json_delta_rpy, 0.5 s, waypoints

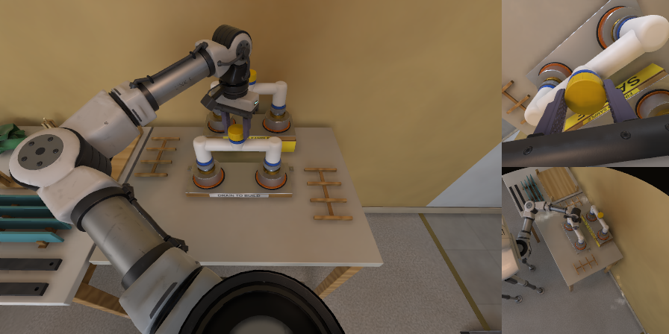R 718 103 1032, 0 1 -100, 33 95 1, 49. Base. Camera 248 9 1421, 66 8 -75, 11 -99 0

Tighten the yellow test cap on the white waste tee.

{"arm": {"position": {"x": 1.3, "y": -0.8, "z": -0.1}, "rotation": {"roll": -0.4, "pitch": 0.6, "yaw": -70.6}, "grip": 0.40}, "base": {"forward": -0.1, "left": 0.0, "turn_left": 0.0}}
